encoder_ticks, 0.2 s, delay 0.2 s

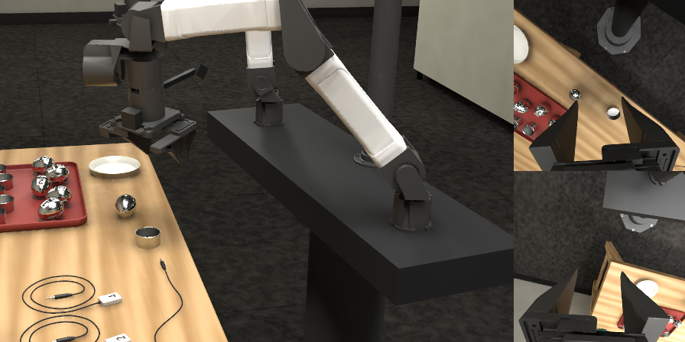R joints -24 6 90 84 91 -26, 285 -423 193, -1 -2 -100, -4 100 -1, 75. L joints 24 41 56 84 82 59, 417 76 130, -7 -12 -99, -58 81 -6, 75. Camera 819 1412 622, -37 -86 -35, -92 38 3
1779,2114,3075,3007,3085,1752,75,2317,2516,2688,3001,2979,2718,75

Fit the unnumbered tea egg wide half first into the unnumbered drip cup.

1779,2114,3075,3007,3085,1752,75,2315,2628,2589,2969,2953,2886,75
